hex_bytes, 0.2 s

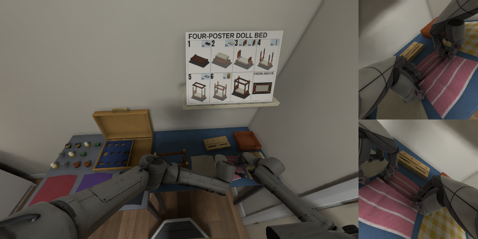R 393 770 349, -7 100 -1, -15 0 99, 0, tips 18 47 133, 26 59 135, 6 57 134, -11 46 61. L 260 765 331, 7 100 -1, -16 0 -99, 31, tips 15 -27 134, 26 -74 136, 7 -74 135, -11 -43 71. Base. Head -4 45. Camera 785, 0 71 71, 100 0 0

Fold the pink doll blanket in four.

800800800800800800FFF800800800800800800800800800800800800805801826800800800B22800800800800800800800800800800800800800800800800800
